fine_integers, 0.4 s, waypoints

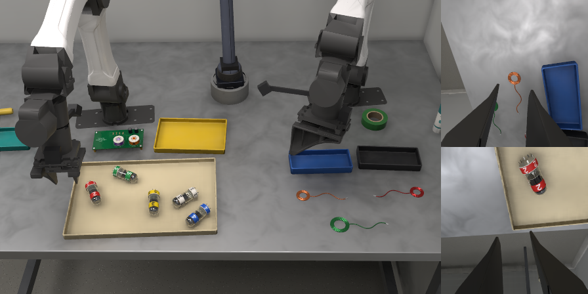R 362 -373 105, 29 -6 -96, 1 100 -6, 39. L 332 107 114, 25 -17 -95, -82 48 -30, 39. Camera 1167 -111 955, -71 5 -70, 9 100 -2
36177,-37275,10548,19,28464,-849,3862,33230,10716,11418,-14713,25882,-4170,3888

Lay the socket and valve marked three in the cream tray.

done
